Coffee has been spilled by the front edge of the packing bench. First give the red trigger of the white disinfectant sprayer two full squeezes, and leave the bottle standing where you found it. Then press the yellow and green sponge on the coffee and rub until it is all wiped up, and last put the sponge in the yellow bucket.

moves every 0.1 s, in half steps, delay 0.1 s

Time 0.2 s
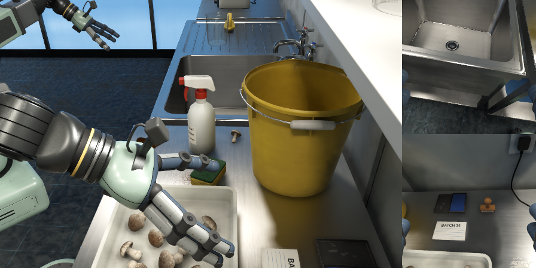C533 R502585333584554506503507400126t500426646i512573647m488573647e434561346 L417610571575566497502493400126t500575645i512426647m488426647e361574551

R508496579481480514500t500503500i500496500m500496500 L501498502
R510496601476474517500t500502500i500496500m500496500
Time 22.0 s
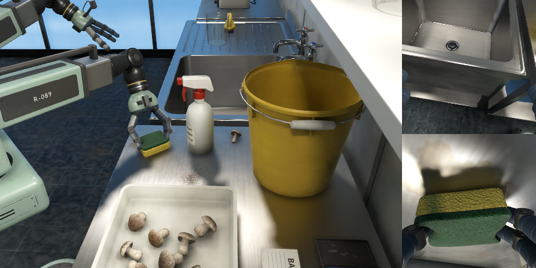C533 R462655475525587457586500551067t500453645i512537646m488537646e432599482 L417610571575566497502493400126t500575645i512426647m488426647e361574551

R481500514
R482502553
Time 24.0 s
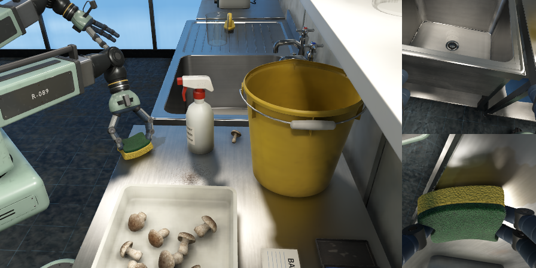C533 R450649471524587458587500550067t500453646i512537647m488536646e422594476 L417610571575566497502493400126t500575645i512426647m488426647e361574551

R567426444517514501500
R579422432521516500500
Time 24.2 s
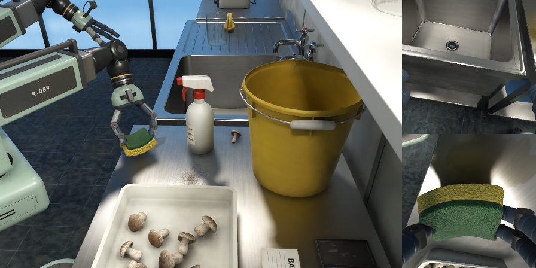C533 R454645468523589460588498547066t500453646i512537647m488536646e424592474 L417610571575566497502493400126t500575645i512426647m488426647e361574551

R583420427525516499500
R583418427526516497500
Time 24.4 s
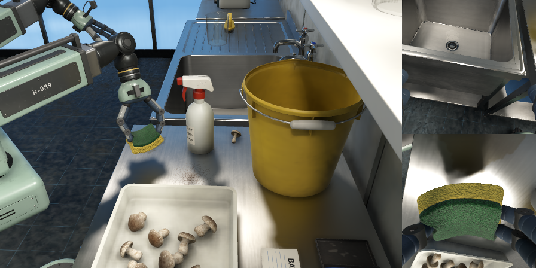C533 R462637461521592467591495541066t500454646i512537647m488536646e433582463 L417610571575566497502493400126t500575645i512426647m488426647e361574551

R582414431525514493500
R582410436526514489500
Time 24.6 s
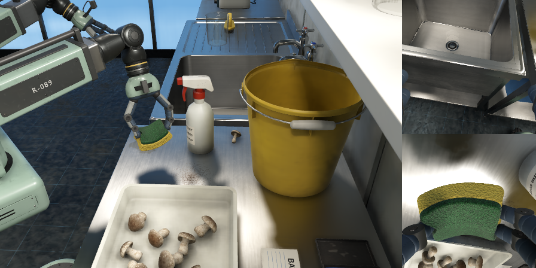C533 R467631457520594472592492538066t500454646i512537647m488536646e435579459 L417610571575566497502493400126t500575645i512426647m488426647e361574551

R580404444525512485500
R580400453526510482500
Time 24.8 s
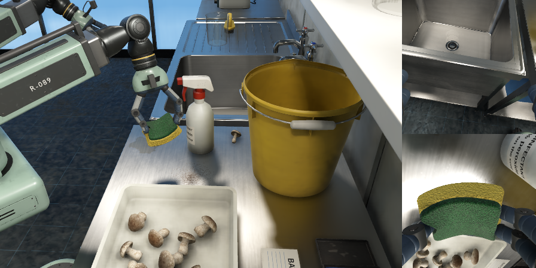C533 R474624451522595478593486533066t500454646i512537647m488536646e440573452 L417610571575566497502493400126t500575645i512426647m488426647e361574551

R580396465526508480500
R580394475523508479500
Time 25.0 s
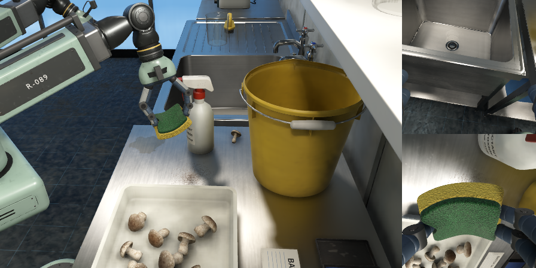C533 R481615448526595485593479529066t500454646i512537647m488536646e444566446 L417610571575566497502493400126t500575645i512426647m488426647e361574551

R581394486521508478500
R583394491521508479500
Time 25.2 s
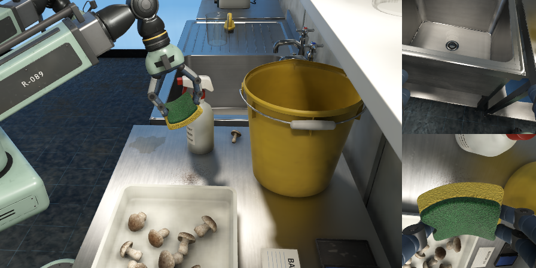C533 R488606446532594491592471525066t500454646i512537647m488536646e447559441 L417610571575566497502493400126t500575645i512426647m488426647e361574551

R586398495520508482500
R592402495517510485500
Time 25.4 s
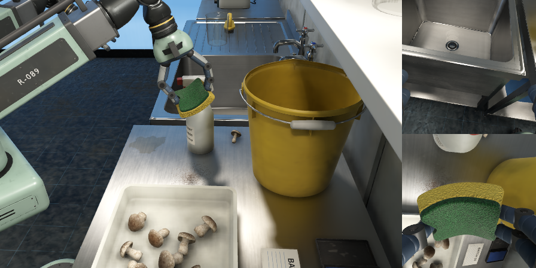C533 R495597445537593496591465521066t500454646i512537647m488536646e451553439 L417610571575566497502493400126t500575645i512426647m488426647e361574551

R598408495515510487500
R604416494514512492500
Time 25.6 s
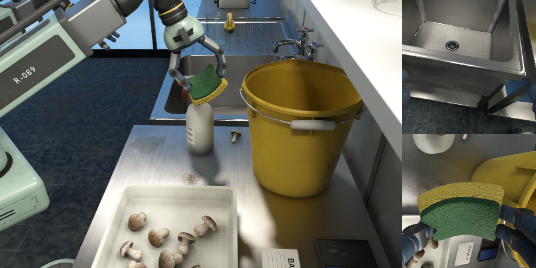C533 R503589445541591499590460517066t500454646i512537647m488536646e456546437 L417610571575566497502493400126t500575645i512426647m488426647e361574551

R612428493513512494500
R620442491513514496500
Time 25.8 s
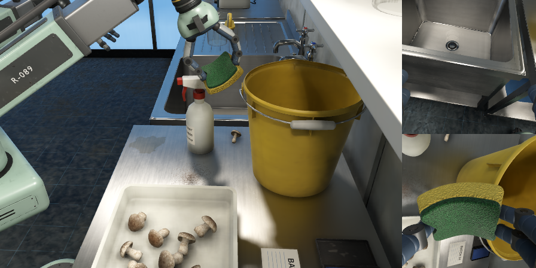C533 R512582445543590502590457512066t500454646i512537647m488536646e463540436 L417610571575566497502493400126t500575645i512426647m488426647e361574551

R624468492512514497500
R620492491512514497500
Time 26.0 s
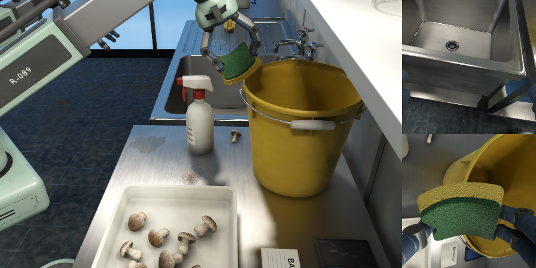C533 R523577444544590503590456506066t500454646i512537647m488536646e473535435 L417610571575566497502493400126t500575645i512426647m488426647e361574551

R606516493509514495500
R584528495509512495500
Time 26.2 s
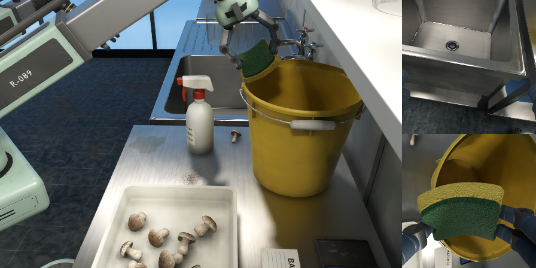C533 R533577443544590504590456501066t500454646i512537647m488536646e482533434 L417610571575566497502493400126t500575645i512426647m488426647e361574551

R553524496
R524514497
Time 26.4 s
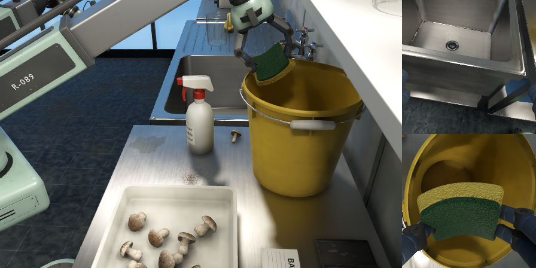C533 R540580443545589505589455497066t500454646i512537647m488536646e489535434 L417610571575566497502493400126t500575645i512426647m488426647e361574551

hold
hold
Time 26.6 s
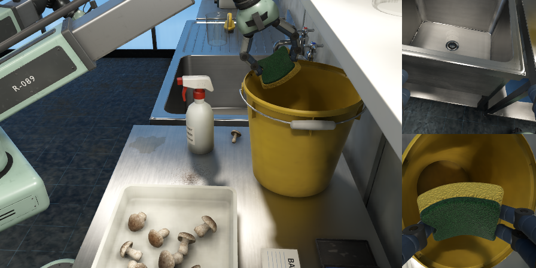C533 R542581442546589505589455496066t500454646i512537647m488536646e492536433 L417610571575566497502493400126t500575645i512426647m488426647e361574551

hold
R517518501502504499500
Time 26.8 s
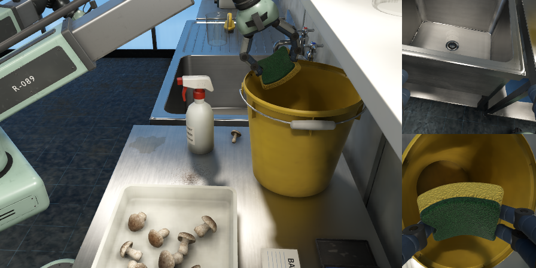C533 R542581442546589505589454496066t500454646i512537647m488536646e492537433 L417610571575566497502493400126t500575645i512426647m488426647e361574551

R535542500504506499500
R548572499504510501500
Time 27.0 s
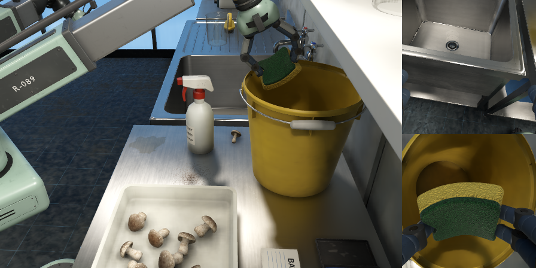C533 R543582443546589505589454495066t500454646i512537647m488536646e492537433 L417610571575566497502493400126t500575645i512426647m488426647e361574551

R549590499507510502500
R541604499505512505500
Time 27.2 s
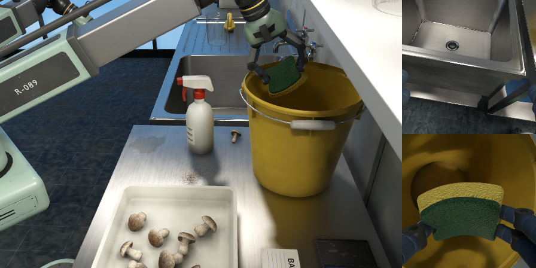C533 R548591443546589505589455491066t500454646i512537647m488536646e498545434 L417610571575566497502493400126t500575645i512426647m488426647e361574551

R535612499507512509500
R525616499505512511500
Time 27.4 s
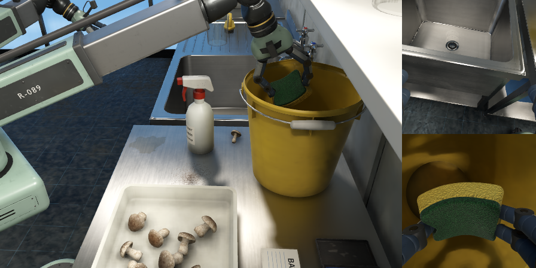C533 R551598442545589505589456488066t500454646i512537647m488536646e500549433 L417610571575566497502493400126t500575645i512426647m488426647e361574551

R518618499504510515500
R512618499505510517500
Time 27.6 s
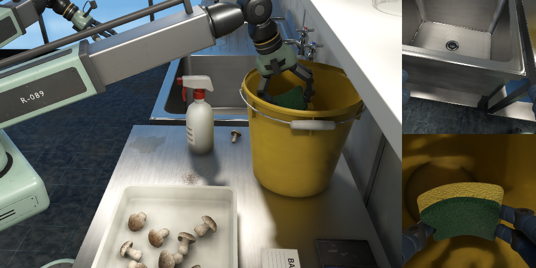C533 R553608442542591505590460484066t500454646i512537647m488536646e503556433 L417610571575566497502493400126t500575645i512426647m488426647e361574551

R510618499503510520500
R510612499503510520500
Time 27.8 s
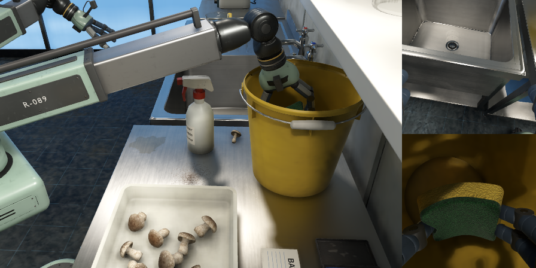C533 R554618442537593505592465481066t500454646i512537647m488536646e507564433 L417610571575566497502493400126t500575645i512426647m488426647e361574551

R510604499503508520500
R510586499503508518500
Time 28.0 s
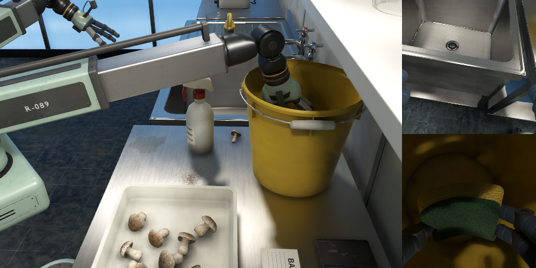C533 R555628442531595505593470478066t500454646i512537647m488536646e511572434 L417610571575566497502493400126t500575645i512426647m488426647e361574551

R510568499502506514500
R508542498500504508500
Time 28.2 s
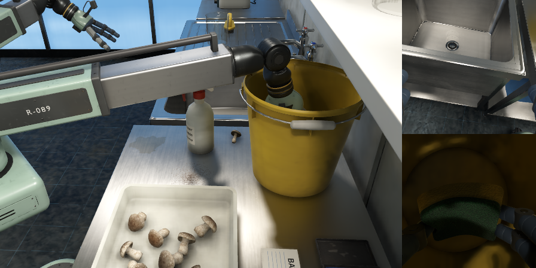C533 R556636442526596505594476476066t500454646i512537647m488536646e514578433 L417610571575566497502493400126t500575645i512426647m488426647e361574551

R504520499
hold
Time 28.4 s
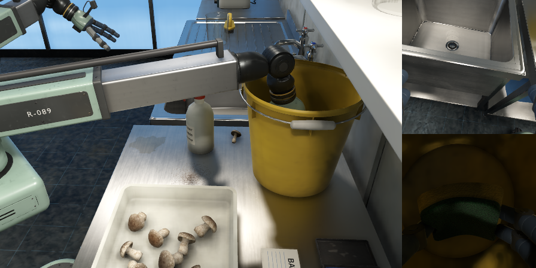C533 R557640442524597505594478475066t500454646i512537647m488536646e517581434 L417610571575566497502493400126t500575645i512426647m488426647e361574551

hold
hold
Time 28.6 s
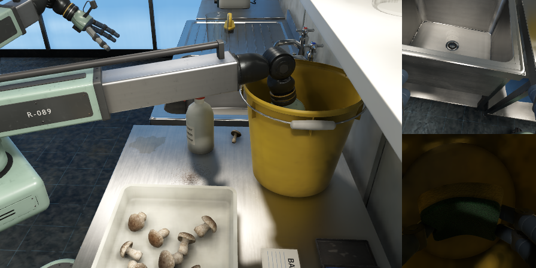C533 R557640442524597505594478474066t500454646i512537647m488536646e517582433 L417610571575566497502493400126t500575645i512426647m488426647e361574551

hold
hold
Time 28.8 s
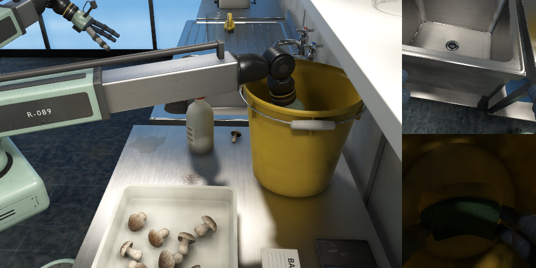C533 R557640442524597505594478474066t500454646i512537647m488536646e517582434 L417610571575566497502493400126t500575645i512426647m488426647e361574551

R500496500
hold
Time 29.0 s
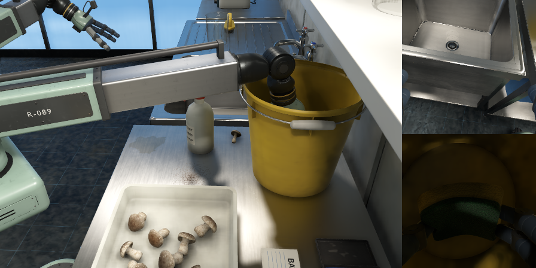C533 R557640442524597505594478474066t500454646i512537647m488536646e517582434 L417610571575566497502493400126t500575645i512426647m488426647e361574551

R498496501
hold
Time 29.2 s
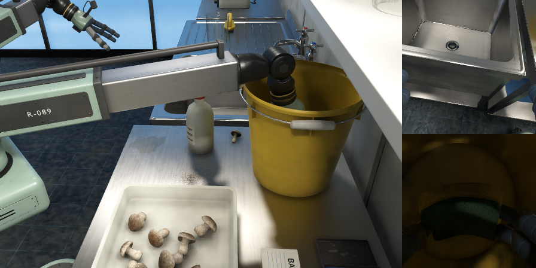C533 R557640442524597505594478474066t500454646i512537647m488536646e517582434 L417610571575566497502493400126t500575645i512426647m488426647e361574551

hold
hold
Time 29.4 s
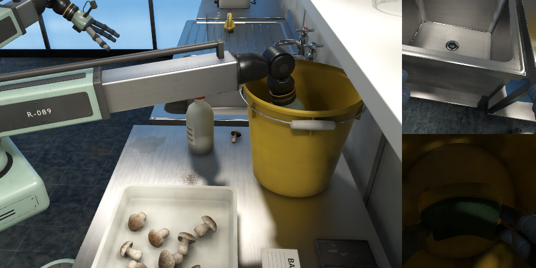C533 R556640442524597505594478474066t500454646i512537647m488536646e517582434 L417610571575566497502493400126t500575645i512426647m488426647e361574551

R500498500
Rt500499501i500503501m500504501
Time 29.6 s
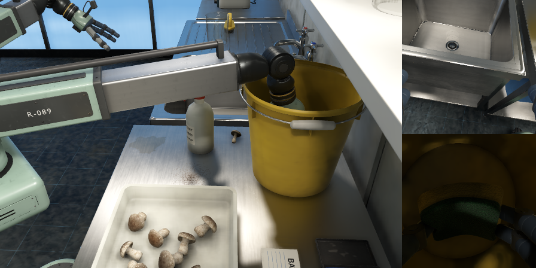C533 R556640442524597505594478474066t500454646i512537647m488536646e517582434 L417610571575566497502493400126t500575645i512426647m488426647e361574551

Rt500489501i500516502m500518502
Rt500484500i500524500m500526500
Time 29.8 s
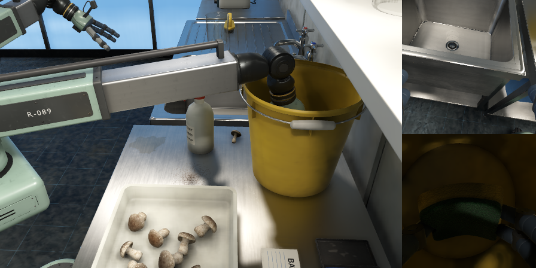C533 R556640442524597505594478474072t500451646i512541647m488539647e517582434 L417610571575566497502493400126t500575645i512426647m488426647e361574551

Rt500485499i500522499m500523499
Ri500513498
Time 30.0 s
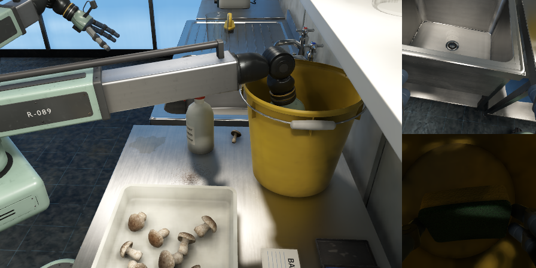C533 R556640442524597505594478474098t500441646i512556648m488556648e517582434 L417610571575566497502493400126t500575645i512426647m488426647e361574551

Rt500496499i500505499m500505499
hold
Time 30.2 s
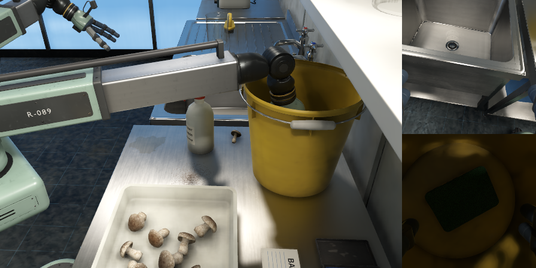C533 R556640442524597505594478474112t500435646i512564647m488564647e517582434 L417610571575566497502493400126t500575645i512426647m488426647e361574551

Rm500499500
hold
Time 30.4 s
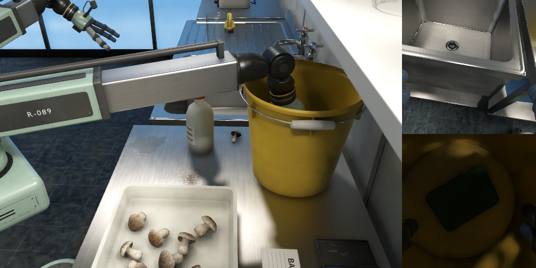C533 R556640442524597505594478474113t500435645i512564647m488564647e517582434 L417610571575566497502493400126t500575645i512426647m488426647e361574551

R500494500
R498472499501498496500
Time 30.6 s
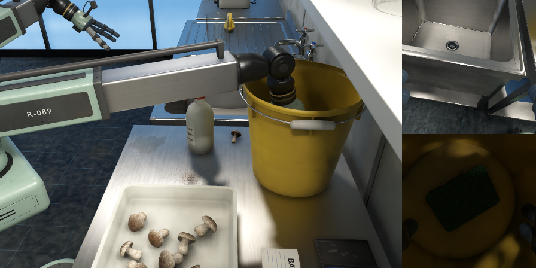C533 R556640442524597505594478474113t500434645i512564647m488564647e517582434 L417610571575566497502493400126t500575645i512426647m488426647e361574551

R495444495501498487500
R492412494501496481500
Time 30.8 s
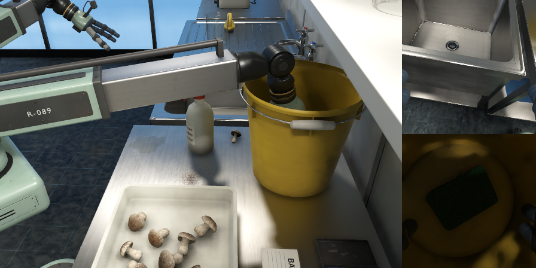C533 R556638442525597505594477475113t500434645i512564647m488564647e517581434 L417610571575566497502493400126t500575645i512426647m488426647e361574551

R490392493502496477500
R490376493502494477500
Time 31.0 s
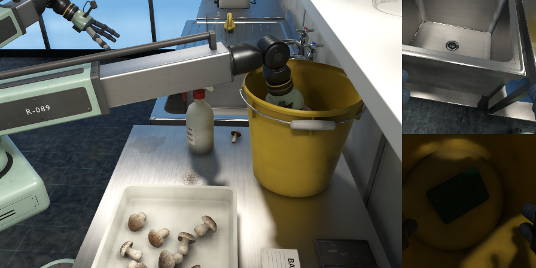C533 R556630441531595506593471476113t500434645i512564647m488564647e514576433 L417610571575566497502493400126t500575645i512426647m488426647e361574551

R487368491502494477500
R485364490500492479500
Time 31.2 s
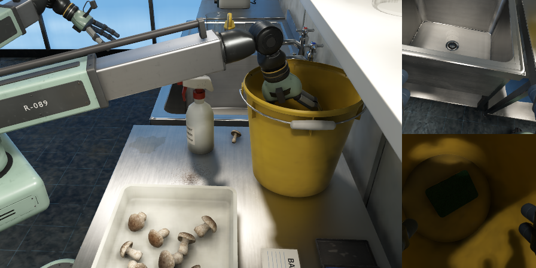C533 R555620441537592507591465477113t500434645i512564647m488564647e509569432 L417610571575566497502493400126t500575645i512426647m488426647e361574551

R483364490499494482500
R480364489498494484500
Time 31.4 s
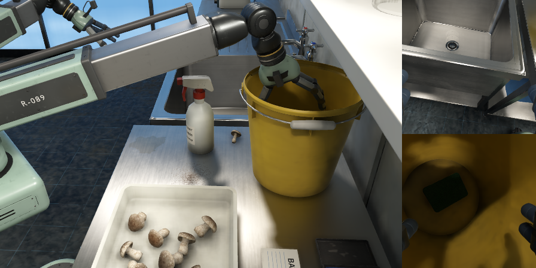C533 R554608440543590508589459479113t500434645i512564647m488564647e505561430 L417610571575566497502493400126t500575645i512426647m488426647e361574551

R472366489498494486500
R455372488497492488500
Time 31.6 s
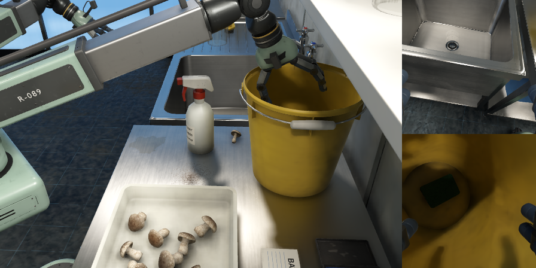C533 R552596439547588508587455481113t500434645i512564647m488564647e501552429 L417610571575566497502493400126t500575645i512426647m488426647e361574551

R436384487495490489500
R410410484493490490500
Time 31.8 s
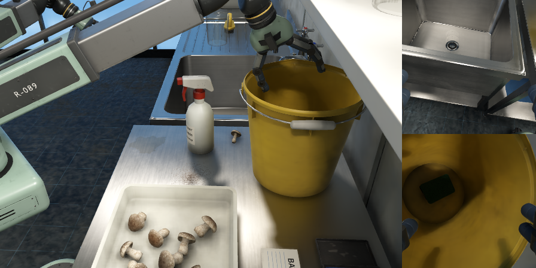C533 R549586438550586509586452483113t500434645i512564647m488564647e497544428 L417610571575566497502493400126t500575645i512426647m488426647e361574551

R389438483493490490500
R379468484493492491500
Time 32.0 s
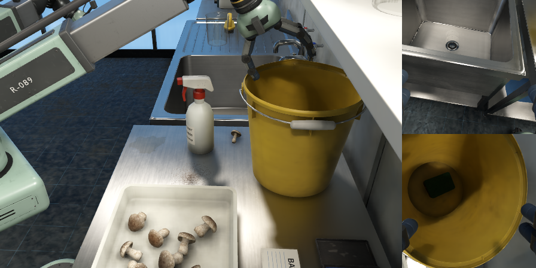C533 R541578437552585508585449487113t500434645i512564647m488564647e490537427 L417610571575566497502493400126t500575645i512426647m488426647e361574551

R381488483493492491500
R396500485494494493500
